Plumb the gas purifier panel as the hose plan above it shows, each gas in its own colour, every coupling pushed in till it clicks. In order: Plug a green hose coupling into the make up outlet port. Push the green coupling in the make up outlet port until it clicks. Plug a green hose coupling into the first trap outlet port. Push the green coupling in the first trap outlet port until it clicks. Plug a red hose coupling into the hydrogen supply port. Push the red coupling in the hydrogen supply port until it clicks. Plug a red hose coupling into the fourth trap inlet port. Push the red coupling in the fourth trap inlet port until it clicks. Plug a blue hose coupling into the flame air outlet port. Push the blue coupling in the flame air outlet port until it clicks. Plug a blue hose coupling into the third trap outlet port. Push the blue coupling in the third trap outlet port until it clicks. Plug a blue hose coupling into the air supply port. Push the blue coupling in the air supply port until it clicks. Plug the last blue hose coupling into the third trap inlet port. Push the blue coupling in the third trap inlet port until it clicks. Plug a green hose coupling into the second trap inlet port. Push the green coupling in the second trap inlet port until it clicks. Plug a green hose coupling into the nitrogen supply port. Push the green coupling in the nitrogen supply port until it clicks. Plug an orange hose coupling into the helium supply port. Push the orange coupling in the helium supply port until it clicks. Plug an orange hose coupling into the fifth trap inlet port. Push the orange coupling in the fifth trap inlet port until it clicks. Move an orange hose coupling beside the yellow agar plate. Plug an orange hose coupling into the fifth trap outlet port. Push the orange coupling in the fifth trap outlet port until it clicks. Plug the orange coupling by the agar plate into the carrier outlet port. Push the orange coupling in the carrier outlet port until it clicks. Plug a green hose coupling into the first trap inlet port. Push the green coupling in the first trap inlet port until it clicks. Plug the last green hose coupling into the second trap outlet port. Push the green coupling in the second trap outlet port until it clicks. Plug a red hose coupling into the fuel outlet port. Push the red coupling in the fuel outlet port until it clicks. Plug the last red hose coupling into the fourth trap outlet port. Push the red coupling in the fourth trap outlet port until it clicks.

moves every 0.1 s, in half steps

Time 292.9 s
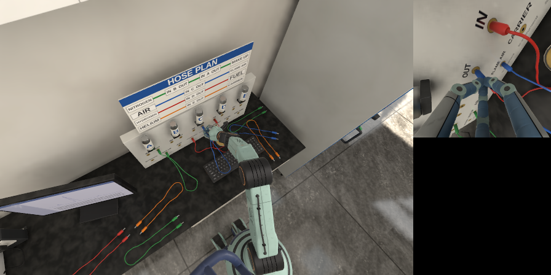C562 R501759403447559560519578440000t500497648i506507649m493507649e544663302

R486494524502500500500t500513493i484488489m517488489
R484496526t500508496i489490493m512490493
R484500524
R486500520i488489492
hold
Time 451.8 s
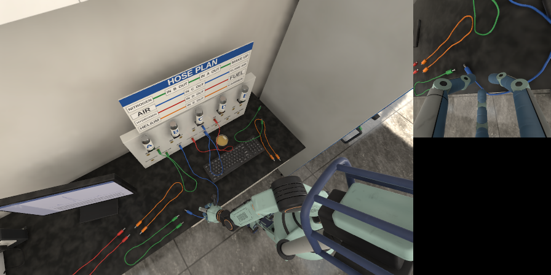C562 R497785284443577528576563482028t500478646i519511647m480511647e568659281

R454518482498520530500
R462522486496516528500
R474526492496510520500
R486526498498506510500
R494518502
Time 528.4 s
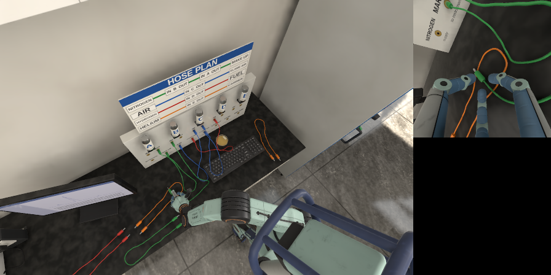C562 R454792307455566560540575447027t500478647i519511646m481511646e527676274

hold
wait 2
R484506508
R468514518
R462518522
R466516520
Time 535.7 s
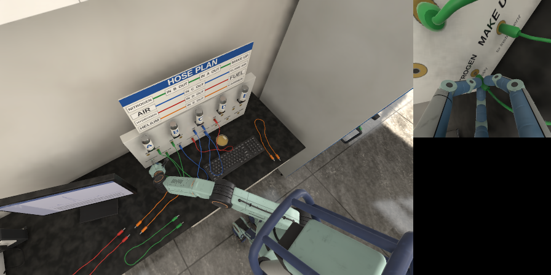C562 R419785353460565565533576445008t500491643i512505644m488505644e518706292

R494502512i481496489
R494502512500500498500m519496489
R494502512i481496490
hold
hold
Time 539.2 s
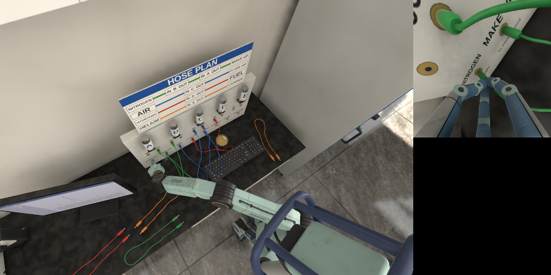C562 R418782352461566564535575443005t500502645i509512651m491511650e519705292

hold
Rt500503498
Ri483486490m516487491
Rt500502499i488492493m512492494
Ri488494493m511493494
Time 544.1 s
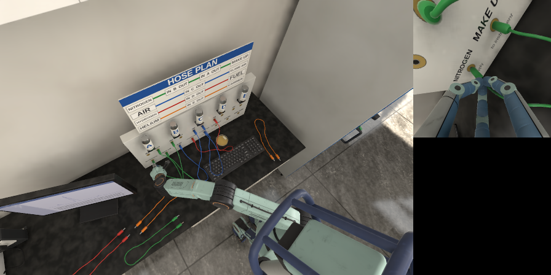C562 R421785349461565565534576444000t500496647i507505648m494504649e519701290

hold
Rt500518489
R498498504i476485482m525484481
R494496512
R490494518
R486494524
R484494528
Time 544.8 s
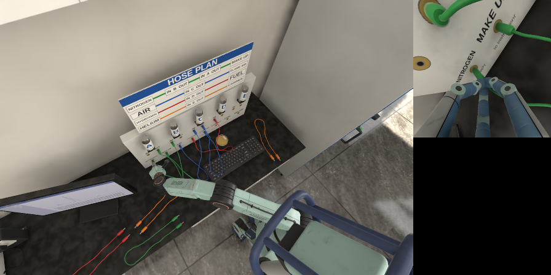C562 R420783350461565565534576444000t500500645i506508648m495508649e519703291

R484496530t500514491
R484496532t500512492
R486498530
R486498528
hold
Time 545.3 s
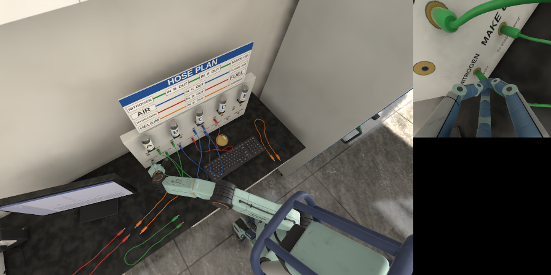C562 R418782352461566564535575444002t500503643i506511649m495511649e519705292

R490500522
hold
hold
R496500508t500509494i477479482m524479481
R504498494t500499498i487485488m513485488
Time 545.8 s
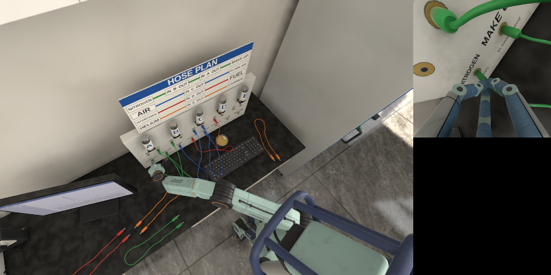C562 R419783352461566564534575444001t500503643i506511649m495510649e519705292

R510492484t500484502i502497495m496495495
R514486476t500478503i512503498m487503498
R516476472t500481503i513504499m485504499
R516474474i511504502m488505501
R514470480t500496500m495502500
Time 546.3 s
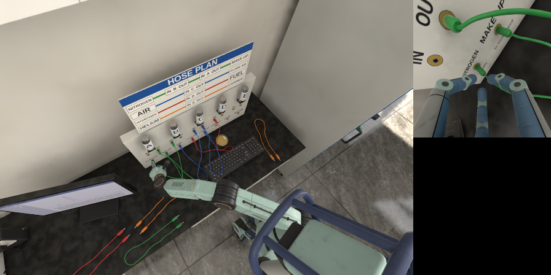C562 R422778346460565565534576445025t500479647i518511647m482510647e521695289

R512468484
R506480490
R502494496
hold
hold
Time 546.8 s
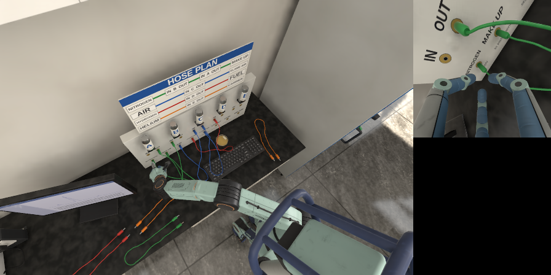C562 R424774344461565565534576445028t500478647i519511647m481511646e522690288

R498490482500492500500
R494482462500482498500
R488478448500474498500
R482480438498466498500
R478486434498464498500
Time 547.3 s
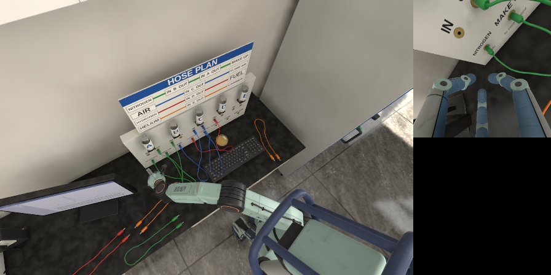C562 R420769331448566555546575453028t500478647i519511647m481511646e525683285

R480490434500464500500
R482492432500462500500
R484494432498464498500
R486494434498464498500
R488498432498464498500
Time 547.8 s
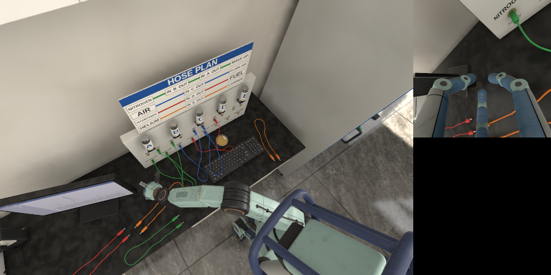C562 R415767311434566534560575472028t500478647i519511647m481511646e527677282

R492500434498462498500
R492502436498462500500
R494504438496462500500
R496506440496464498500
R496506444498464500500
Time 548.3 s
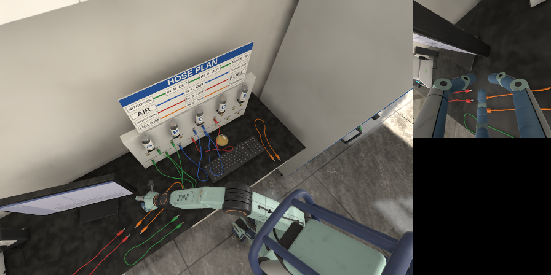C562 R413768293427567509567574493028t500478647i519511647m481511646e529675281

R496508448498462500500
R496510454498462500500
R496512458498464500500
R498514464498464500500
R498514470498462502500
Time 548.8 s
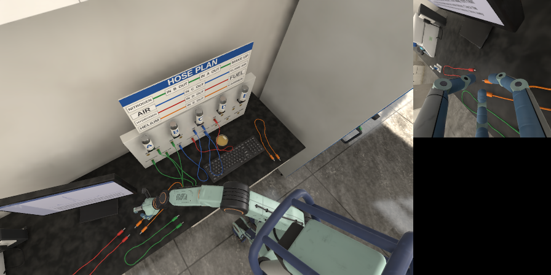C562 R412771281428567482565574516028t500478647i519511647m481511646e527678283

R498518474500462502500
R496520478500462500500
R500526482500464500500
R502530484500464500500
R506532484500462500500
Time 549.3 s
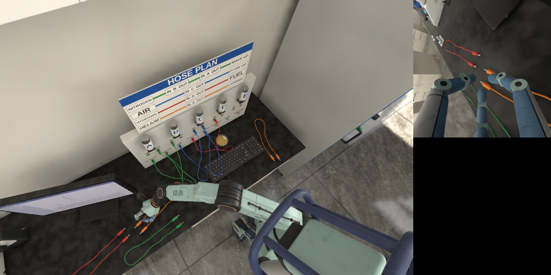C562 R412778274439568459556574539028t500478647i519511647m481511646e523687286

R508538486500464500500
R508546490498468500500
R508550490498474498500
R504544492500484498500
R502530492500492500500
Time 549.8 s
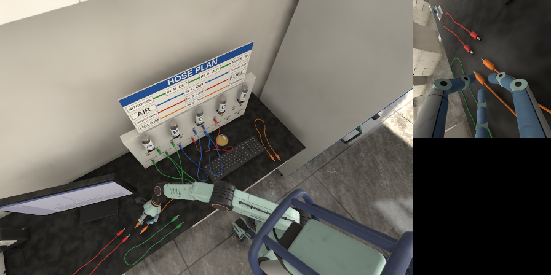C562 R414790271451568446546573551028t500478647i519511647m481511646e518702289

R502516496
R500506498
R500502500
hold
R500500500
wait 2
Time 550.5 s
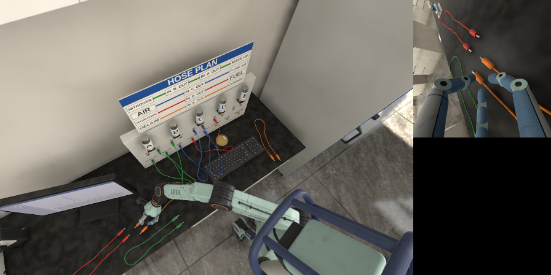C562 R415791270451568445545573551028t500478647i519511647m481511646e518704289

R496506482
R492514464500498498500
R492516456
R492516460
R496520476
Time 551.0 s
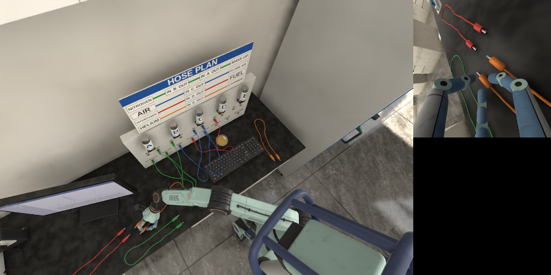C562 R413795262452568445545573551028t500478647i519511647m481511646e516707285

R500522492
R500518500
R500514502t500501500i499499499
R500510500t500504499i495497498m504498499
R500510500t500507497i490496496m509496496
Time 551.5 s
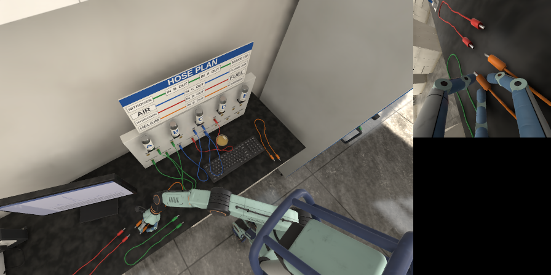C562 R413798261452568445545573551026t500479646i518508646m481509646e515709284

R498510500t500510496i487495495m512495495
R498508500t500508496i488496495m511496495
R500506500t500506498
R500506498t500503499i491498496m510498496
R500508498
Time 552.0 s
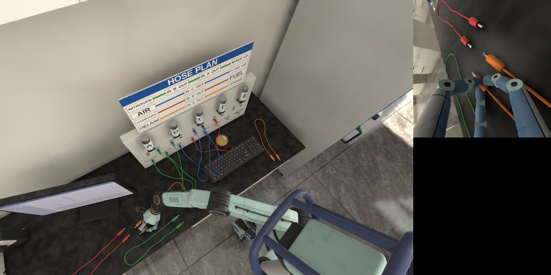C562 R413800261452568445545573551010t500488643i512503643m486504643e515710284

hold
R500510498
R500508498i490499496
R500502498m510500496
R500492498m510500497
R500478500
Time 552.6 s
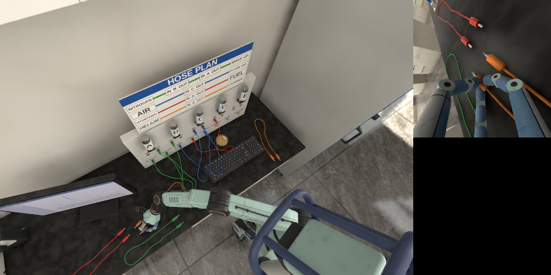C562 R413799261452568445545573551010t500488643i512504644m486505644e515710284

R500466500t500501500m510498496
R500460500
R500462500m511497495
R500474500500498500500i489499495
R500488500
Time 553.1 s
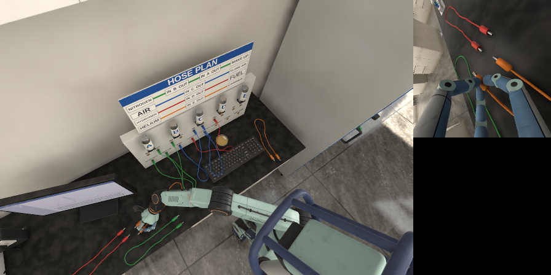C562 R413790261452568445545573551009t500489643i512504644m487505644e517703284

hold
Rm511498495
hold
hold
R502474504500502500500t500502499i487498494m513497493
R504446510
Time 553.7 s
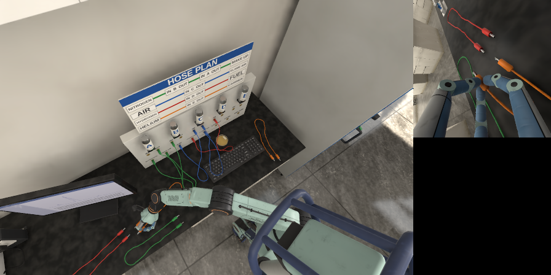C562 R413786262452568445545573551009t500489643i512504644m487505644e517701284

R510422518500504498500i486498493
R514406528500506498500m513497493
R518398536500510500500
R522402538500510500500
R522402542500512500500
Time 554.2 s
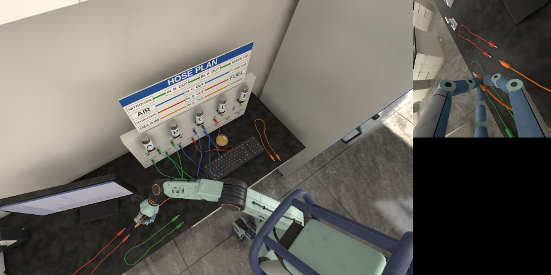C562 R418760270447568449549573547009t500489643i512504644m487505644e526682287

R522404546498512502500m514497493
R524404546496514502500
R524404544496514502500
R524402544496512504500
R522404542496512504500t500501500
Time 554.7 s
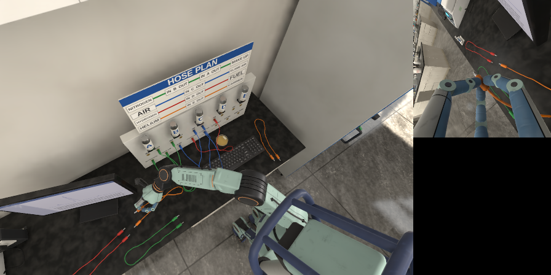C562 R423736282440565454552576539009t500489643i512504644m487505644e539665289

R520404542496510506500i485499493
R520402540496508506500
R520400538494506506500
R518398536494504508500
R514400530496504508500
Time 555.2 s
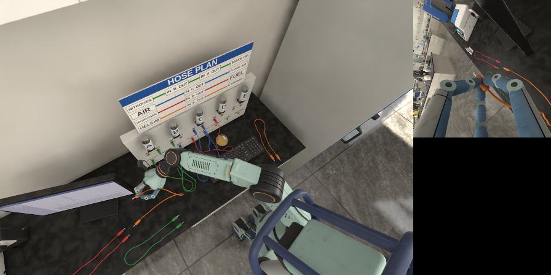C562 R429706294432558456549581531009t500489643i512505644m487505644e551655290

R512398526496506508500
R512394522494508510500
R512396520494510510500m515498493
R510394516494512512500
R506394510494512512500
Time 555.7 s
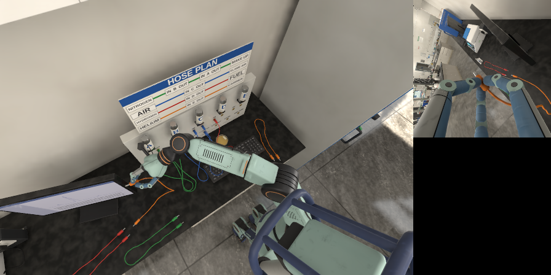C562 R432680299424550459544587523009t500490643i512505644m487505644e559648289

R504400508494510512500
R502408506494508512500
R502422504496506510500m515497492
R502436500496506508500
R500448500496504508500t500499500
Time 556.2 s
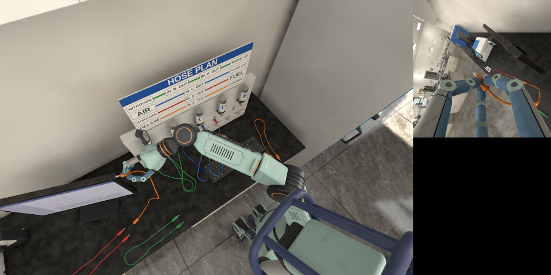C562 R433654300416540463537592516009t500490643i512505644m487505644e563646288

R500458500498504508500
R500466502498504506500
R500468500498502504500
R500472500498502504500
R498476500498502504500
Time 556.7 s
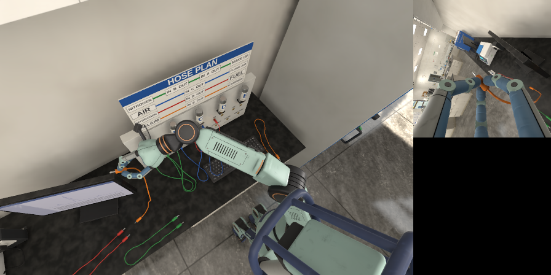C562 R433645300413535465533594513009t500489643i512505644m487505644e563646287

R500476500498502504500
R500476500498500504500i484499492
R500474500500500506500
R500476500500502506500
R500476498498502504500
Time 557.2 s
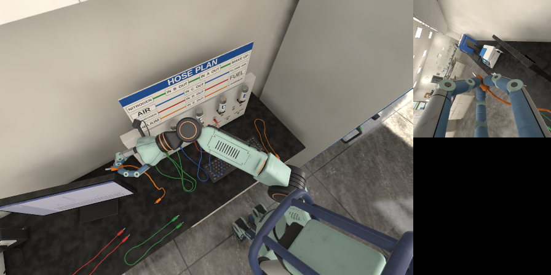C562 R433638300412531465529595512009t500489643i512505644m487505644e563645287

R500474498498502504500m516497492
R500474500498502504500
R500474500498500504500
R500474500500500504500
R500474500500502506500
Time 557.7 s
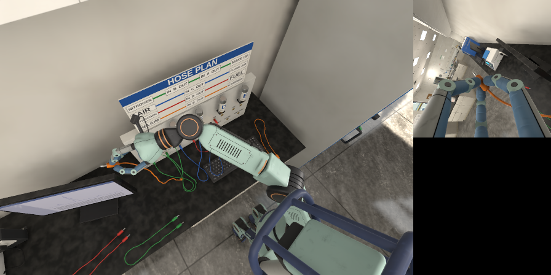C562 R433631300410528466526596511009t500489643i512505644m487505644e562646287

R500470500498502506500
R500464500498502508500
R498454500500502510500t500499501
R500446498500500510500
R500452498500500510500
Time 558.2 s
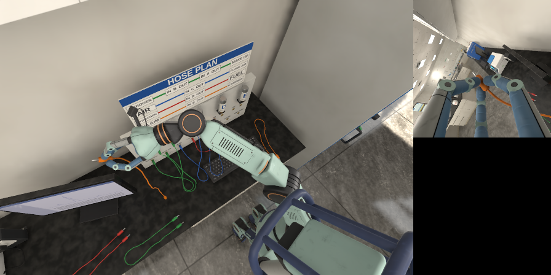C562 R433619300408520467518598510010t500488644i512505644m487505644e560647288

R498462500500502510500
R500478500
R500492500t500501500
hold
hold
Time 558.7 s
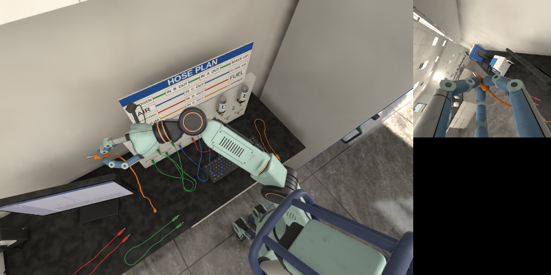C562 R433615300407517468515598510010t500488644i512505644m487505644e559648288

hold
hold
hold
hold
hold
